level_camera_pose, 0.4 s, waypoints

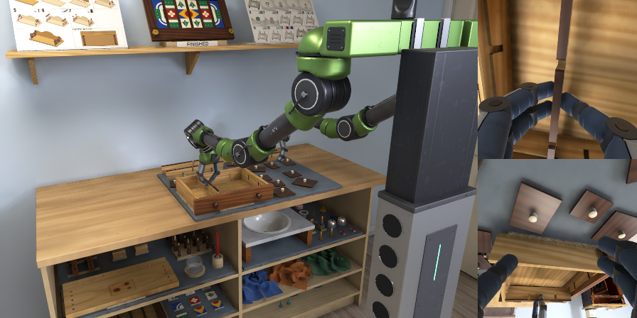R 150 589 1759, -32 87 -38, 76 -1 -65, 84, tips 0 -51 145, 12 50 147, -12 50 147. L -141 631 1553, -11 99 -5, 89 12 45, 1, tips 0 9 145, 12 -9 146, -12 -9 146. Base. Camera 723, 0 32 95, 100 1 0
R538647690468587462576499435084t500500500i500500500m500500500 L465658638489599495589512545001t500500500i500500500m500500500 B500500500

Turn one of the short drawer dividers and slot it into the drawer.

R537647690468587462576499435084t500499500 L465660638490599495588511545000t500473485i500527484m500528483
